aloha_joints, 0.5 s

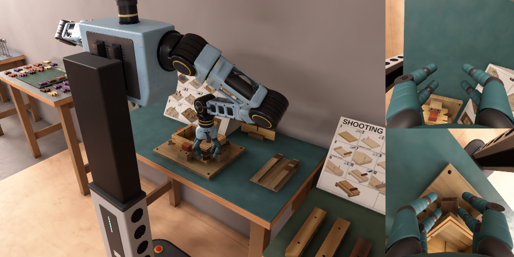R joints 34 54 -89 129 -145 79 126, 237 -152 81, 0 0 -100, -71 71 0, 44, tips 19 -30 131, 19 30 131, -19 23 134, -19 -23 133. L joints 50 87 -84 126 66 -64 -120, 317 340 151, 0 0 -100, 96 27 0, 44, tips 19 30 131, 19 -30 131, -19 -30 131, -19 30 131. Torso joints 911. Base. Camera -572 -808 781, 65 58 -49, 65 -76 -4
[0.869, 1.518, -1.466, 2.200, 1.159, -1.125, -2.091, 0.40, 0.019, 0.030, 0.131, 0.019, -0.030, 0.131, -0.019, -0.030, 0.131, -0.019, 0.030, 0.131, 0.588, 0.936, -1.548, 2.253, -2.523, 1.372, 2.201, 0.39, 0.019, -0.030, 0.131, 0.019, 0.030, 0.131, -0.019, 0.023, 0.134, -0.019, -0.023, 0.133, 0.911, 0.000, 0.000, 0.000]

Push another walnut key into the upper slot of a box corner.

[0.870, 1.516, -1.465, 2.196, 1.161, -1.125, -2.093, 0.40, 0.019, 0.030, 0.131, 0.019, -0.031, 0.131, -0.019, -0.030, 0.131, -0.019, 0.030, 0.131, 0.595, 0.914, -1.541, 2.235, -2.511, 1.380, 2.197, 0.39, 0.019, -0.030, 0.131, 0.019, 0.030, 0.131, -0.019, 0.014, 0.132, -0.019, -0.015, 0.132, 0.911, 0.000, 0.000, 0.000]
